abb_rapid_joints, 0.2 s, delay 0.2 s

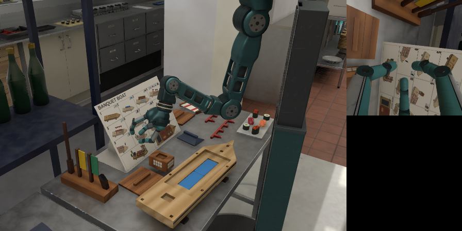R joints -31 3 120 18 -104 61, 439 203 163, 67 7 -74, 64 -56 52, 35, tips 0 -26 153, 23 13 152, -22 13 152. Torso joints 766. Base. Camera -15 1223 831, 26 -85 -46, -95 -31 2
MoveAbsJ [-30.6,2.8,119.6,18.3,-103.8,61.5], vmax, fine, tool0;
g_MoveTo 35.5;
Set_thumb [0.0,-26.3,152.6];
Set_index [22.7,13.1,152.1];
Set_middle [-22.2,12.8,152.1];
Set_torso [766.3];
Set_base [0.0,0.0,0.0];

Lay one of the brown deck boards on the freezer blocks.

MoveAbsJ [-33.6,9.7,107.3,28.8,-97.0,96.8], vmax, fine, tool0;
g_MoveTo 35.9;
Set_thumb [0.0,-26.5,152.7];
Set_index [23.3,12.7,152.2];
Set_middle [-22.3,13.3,152.2];
Set_base [0.1,0.0,0.0];
